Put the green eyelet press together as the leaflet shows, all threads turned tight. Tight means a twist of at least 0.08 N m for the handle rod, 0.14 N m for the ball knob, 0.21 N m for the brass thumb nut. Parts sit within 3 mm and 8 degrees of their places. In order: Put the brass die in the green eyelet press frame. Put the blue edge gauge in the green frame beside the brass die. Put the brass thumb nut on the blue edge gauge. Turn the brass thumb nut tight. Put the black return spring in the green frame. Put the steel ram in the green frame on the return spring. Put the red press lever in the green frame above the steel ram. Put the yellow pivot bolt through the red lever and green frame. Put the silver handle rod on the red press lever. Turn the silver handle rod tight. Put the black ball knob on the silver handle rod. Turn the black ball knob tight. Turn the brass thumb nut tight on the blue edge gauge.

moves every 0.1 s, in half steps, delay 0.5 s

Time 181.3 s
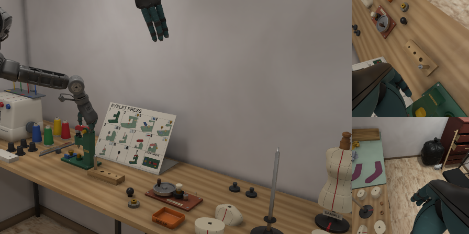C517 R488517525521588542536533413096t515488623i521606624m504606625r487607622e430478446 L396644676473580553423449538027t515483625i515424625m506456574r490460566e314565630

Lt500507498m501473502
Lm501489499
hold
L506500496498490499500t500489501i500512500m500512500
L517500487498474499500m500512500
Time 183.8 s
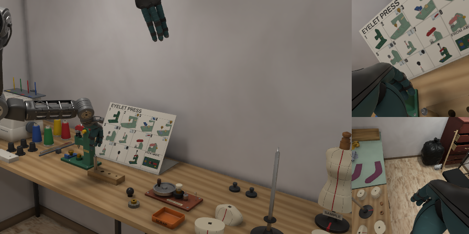C517 R488517525521588542536533413096t515488623i521606624m504606625r487607622e430478446 L410663661493600498483497402041t515481625i524425625m506425626r490460566e333597590

L500500500
L500506500t500495500i500505500m500505500
L499516502
L500524500t500495500i500505500m500505500
L500528500502500501500t500495500i500505500m500505500
L500526500t500495500i500505500m500505500
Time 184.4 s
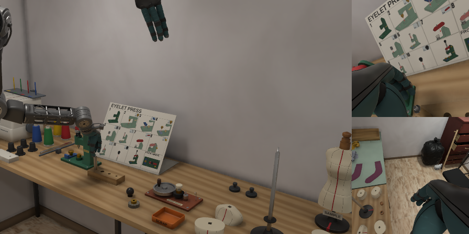C517 R488517525521588542536533413096t515488623i521606624m504606625r487607622e430478446 L410669661499600499491499400041t515481625i524425625m506425626r490460566e333596591

L500522500t500495500i500505500m500505500
L499516502t500495500i500505500m500506500
Lt500495500i500505500m500505500
L500502500t500495500i500505500m500506500
Lt500495500i500506500m500506500
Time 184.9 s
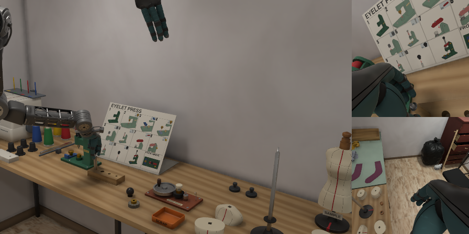C517 R488517525521588542536533413096t515488623i521606624m504606625r487607622e430478446 L410674661499600500491499400030t515476625i524431625m506431626r490460566e334597591

Lt500495500i500506500m500506500
Lt500499500i500506500m500506500
Lt500496499i500502499m500502499
Lt501489496i499503498m500503497r500500499
L500494500t501483494i498504497m500505496r500500497
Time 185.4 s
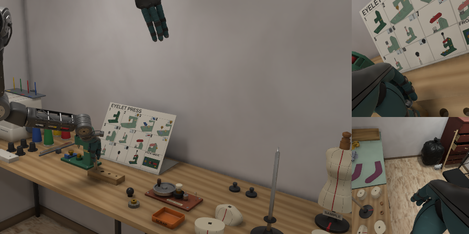C517 R488517525521588542536533413096t515488623i521606624m504606625r487607622e430478446 L410677661499600500491500400014t515468625i524439626m506439626r490460566e335597590

L500482500t501483494i498506497m500507496
L499468502t501486495i498508497r500500497
L499462502r500500497
L502460501
L500464500r500500497
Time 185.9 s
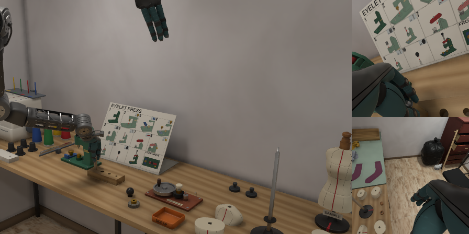C517 R488517525521588542536533413096t515488623i521606624m504606625r487607622e430478446 L410677661499600500491500400009t515467625i524443626m506443626r490460566e335597590

L500476500
L500490500r500499497
hold
L500498500
Lr500499498
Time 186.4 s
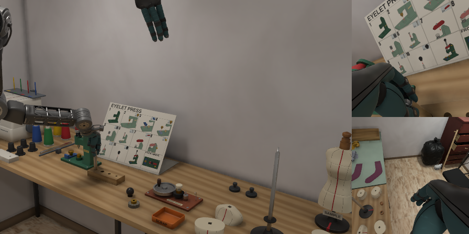C517 R488517525521588542536533413096t515488623i521606624m504606625r487607622e430478446 L410670661499600500491500400008t516465624i524442625m507443625r490459561e333597590

L497490501500496500500
L494472500500494500500e491498501
L483448501500486500500e477492512
L468426502500474500500e470488516
L457408503500462500500e479494502
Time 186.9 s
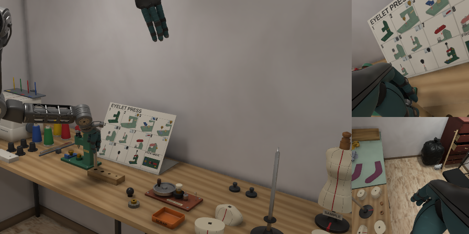C517 R488517525521588542536533413096t515488623i521606624m504606625r487607622e430478446 L410667661499600500491500400008t516465624i524442625m507443625r490459557e332596590

L453398502500454500500e503506476
L452396506501448503500e522512471
L452396512501446503500e533512488
L454402532501444503500e543508511
L456416557499444502500e556504535
